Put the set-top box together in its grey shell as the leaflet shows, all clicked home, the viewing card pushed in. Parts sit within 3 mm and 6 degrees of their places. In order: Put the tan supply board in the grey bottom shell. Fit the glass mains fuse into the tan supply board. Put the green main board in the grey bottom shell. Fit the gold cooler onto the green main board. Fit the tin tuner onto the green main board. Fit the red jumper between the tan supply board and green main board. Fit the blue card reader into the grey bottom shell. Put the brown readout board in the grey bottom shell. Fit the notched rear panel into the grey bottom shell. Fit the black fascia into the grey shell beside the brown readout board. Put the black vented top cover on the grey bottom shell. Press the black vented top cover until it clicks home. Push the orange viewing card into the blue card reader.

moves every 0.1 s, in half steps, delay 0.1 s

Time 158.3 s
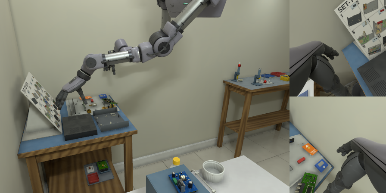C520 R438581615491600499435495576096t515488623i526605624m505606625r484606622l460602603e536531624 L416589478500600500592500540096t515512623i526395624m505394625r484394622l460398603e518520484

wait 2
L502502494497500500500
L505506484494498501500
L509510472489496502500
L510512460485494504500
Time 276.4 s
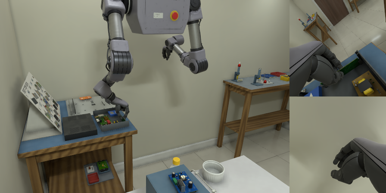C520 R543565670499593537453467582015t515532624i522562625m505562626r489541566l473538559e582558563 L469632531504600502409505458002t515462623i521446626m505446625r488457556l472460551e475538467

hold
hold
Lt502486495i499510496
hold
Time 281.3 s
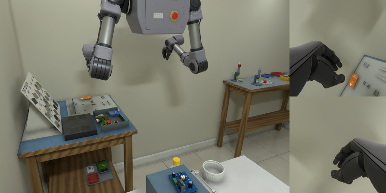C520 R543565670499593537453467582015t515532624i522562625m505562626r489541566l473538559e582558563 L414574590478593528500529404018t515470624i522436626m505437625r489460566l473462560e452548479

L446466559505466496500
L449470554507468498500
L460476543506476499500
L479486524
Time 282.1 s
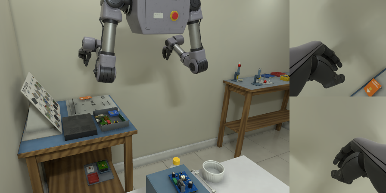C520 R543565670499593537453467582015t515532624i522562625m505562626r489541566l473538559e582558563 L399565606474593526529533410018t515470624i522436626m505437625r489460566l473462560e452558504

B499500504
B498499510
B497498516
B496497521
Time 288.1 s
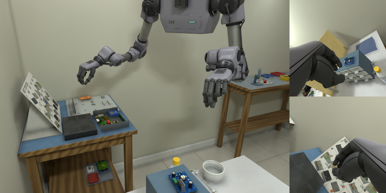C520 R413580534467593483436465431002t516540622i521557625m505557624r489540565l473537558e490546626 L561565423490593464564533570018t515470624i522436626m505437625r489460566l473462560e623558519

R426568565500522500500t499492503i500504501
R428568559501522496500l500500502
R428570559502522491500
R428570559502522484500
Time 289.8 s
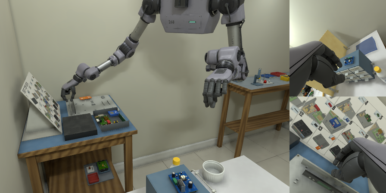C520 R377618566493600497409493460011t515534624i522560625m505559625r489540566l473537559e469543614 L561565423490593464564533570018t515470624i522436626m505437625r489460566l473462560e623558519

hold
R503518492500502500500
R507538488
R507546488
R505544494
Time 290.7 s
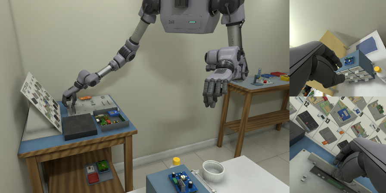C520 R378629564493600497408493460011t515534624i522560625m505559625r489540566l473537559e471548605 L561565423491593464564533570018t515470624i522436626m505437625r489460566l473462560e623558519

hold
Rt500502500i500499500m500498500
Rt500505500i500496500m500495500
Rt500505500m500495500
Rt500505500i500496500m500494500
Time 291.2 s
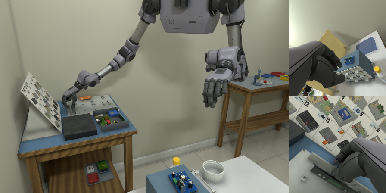C520 R378629564493600497408493461008t515536625i521559625m505558626r489540566l473537559e471548604 L561565423490593464564533570018t515470624i522436626m505437625r489460566l473462560e623558519

Ri500495500m500495500
Rt500500499m500499499
Rt500504499i500498500m500497499
Rt501512496i500498498m500495497r500500499l500500499
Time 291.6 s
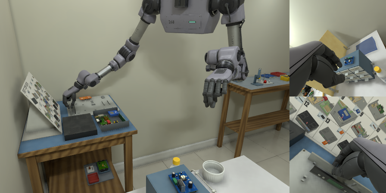C520 R378629564493600497408493460002t515537625i521554626m505554626r489540566l473537559e471548604 L561565423490593464564533570018t515470624i522436626m505437625r489460566l473462560e623558519

Rt502520493i500494497m500491496r500500497l500500497
Rt503524490i499491496m500488494
Rt503523491r500500497
Rr500500497l500500498
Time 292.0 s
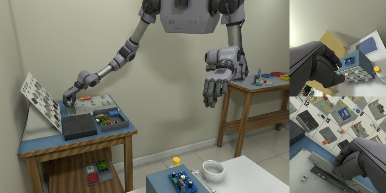C520 R378629564493600497408493460000t514540624i521554625m505554626r489540564l473538557e471548604 L561565423490593464564533570018t515470624i522436626m505437625r489460566l473462560e623558519

Rl500500498
Ri499490496r500500497l500500498
Rm500487493r500500497l500500498
hold
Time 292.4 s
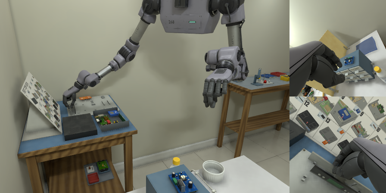C520 R378629564493600497408493460000t514540624i521554625m505554626r489540560l473537555e471548604 L561565423490593464564533570018t515470624i522436626m505437625r489460566l473462560e623558519

Rr500501497l500501498
R500498500
R500492500
R499484502r500501499l500501499
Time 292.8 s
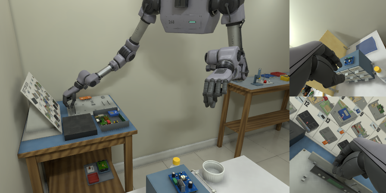C520 R378629564493600497408493460000t514540624i521554625m505554626r488541557l473538553e471548604 L561565423490593464564533570018t515470624i522436626m505437625r489460566l473462560e623558519

R497464500
R502448497
R519440484t504521491r500501499l500501499
R541446468
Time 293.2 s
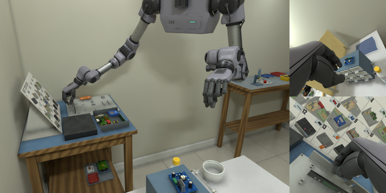C520 R378620564493600497408493461000t514540624i521554625m505553626r488542556l472539552e471546610 L561565423490593464564533570018t515470624i522436626m505437625r489460566l473462560e623558519

R564462448500498500500
R582476434
R590484427500498497500
R592488427500498497500
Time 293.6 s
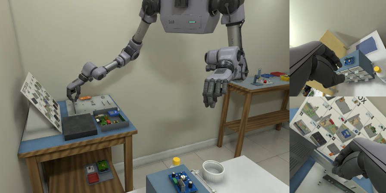C520 R392613552493600498409492460000t515540624i521554625m505553626r488543555l472540551e477547615 L561565423491593464564533570018t515470624i522436626m505437625r489460566l473462560e623558519

R592494424500498497500
R591500426501498498500
R589504424501496498500
R592508424
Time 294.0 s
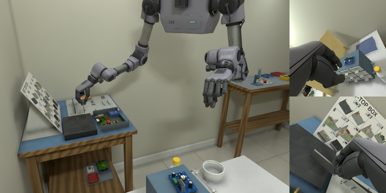C520 R411612537494600498409494459000t515540624i521554625m505553626r488543555l472540551e491555607 L561565423491593464564533570018t515470624i522436626m505437625r489460566l473462560e623558519

R592514427500498497500
R588518429500498497500
R578528436
R561534448
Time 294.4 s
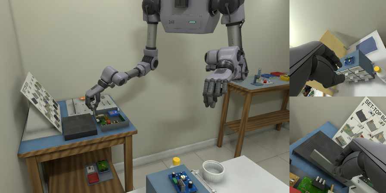C520 R429615522495600498410495457000t515540624i521554625m505553626r488543555l472540551e509560593 L561565423491593464564533570018t515470624i522436626m505437625r489460566l473462560e623558519

R535526474
R512510491
hold
hold
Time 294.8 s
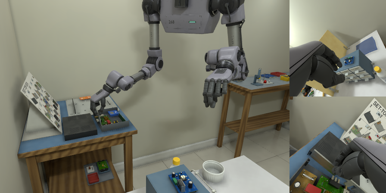C520 R436619517495600498410495457000t515540624i521554625m505553626r488543555l472540551e517561585 L561565423491593464564533570018t515470624i522436626m505437625r489460566l473462560e623558519

hold
R500500500500498500500t502521491m500489494
R500500500502492504500
R502502504506482509500
R504506505507480510500
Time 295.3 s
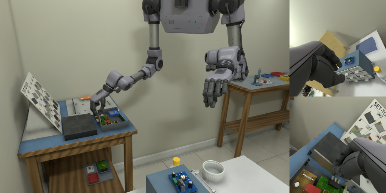C520 R435619517495600498411494455000t515540624i521554625m505553626r488543555l472540551e517561586 L561565423490593464564533570018t515470624i522436626m505437625r489460566l473462560e623558519

R502510504502486507500
R501510498500494503500
R501508496
R502506494498500499500
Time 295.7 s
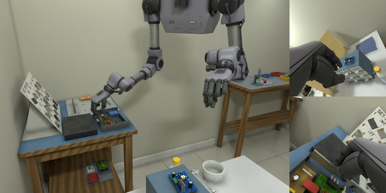C520 R436621517490599500416491446000t515540624i521554625m505553626r488543555l472540551e517561587 L561565423490593464564533570018t515470624i522436626m505437625r489460566l473462560e623558519

R502506497497500498500
R500508500495500496500
R500510500495500496500
R499510502496500499500
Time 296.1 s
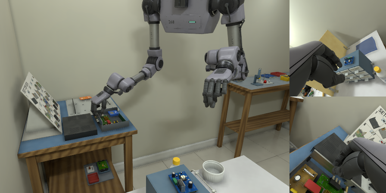C520 R436622517491600498416491446000t515540624i521554625m505553626r488543555l472540551e517561587 L561565423490593464564533570018t515470624i522436626m505437625r489460566l473462560e623558519

R499512502
R500512500
R500510500
R500510500
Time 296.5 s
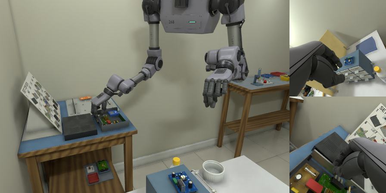C520 R436625517491600496416491446000t515540624i521554625m505553626r488543555l472540551e516561588 L561565423490593464564533570018t515470624i522436626m505437625r489460566l473462560e623558519

R500510500
R498510499
R500512500
R500512500
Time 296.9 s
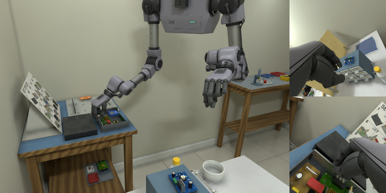C520 R436627517491600496416491446000t515540624i521554625m505553626r488543555l472540551e516561587 L561565423490593464564533570018t515470624i522436626m505437625r489460566l473462560e623558519

R500510500
R500510500
R500510500
R500508500
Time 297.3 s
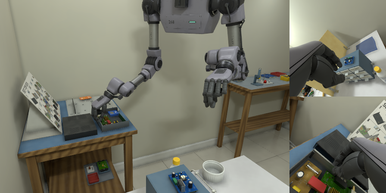C520 R436629517491600496416491446000t515540624i521554625m505553626r488543555l472540551e515561587 L561565423490593464564533570018t515470624i522436626m505437625r489460566l473462560e623558519

R500508500
hold
R500500500
hold
hold
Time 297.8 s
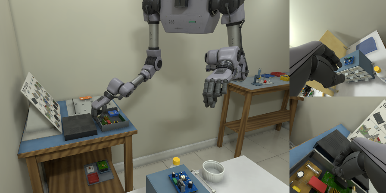C520 R436629517491600496416491446000t515540624i521554625m505553625r488543555l472540551e515561587 L561566423490593464564533570018t515470624i522436626m505437625r489460566l473462560e623558519

hold
Ri499489495m500490495
hold
Rt501515495i499492497m500493497
Rt500504499i500498499m500498499
Rt500499500i500501500m500500499
Rm500501500
Rt500499500i500501500
Ri500501500m500501500
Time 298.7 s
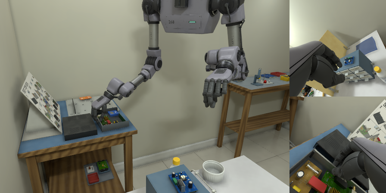C520 R436629517491600496416491446002t515538625i521556625m505554626r488543555l472540551e515561587 L561565423490593464564533570018t515470624i522436626m505437625r489460566l473462560e623558519

Rt500497500i500503500m500503500
Rt500493499i501506500m500509499r500499503l500499503
Rt500494499m500507499r500498506l500499504
Rt500496500i500503500m500505500r500498508l500499504
Rt500499500m500501500r500498506l500499505
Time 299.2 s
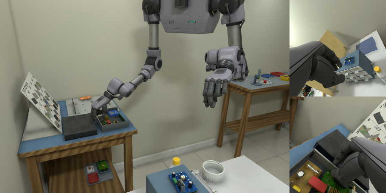C520 R436629517491600496416491446013t515533624i522561625m505561625r488541558l473539553e515561587 L561565423490593464564533570018t515470624i522436626m505437625r489460566l473462560e623558519

Rr500499505l500499504
Rr500500503l500499504
hold
hold
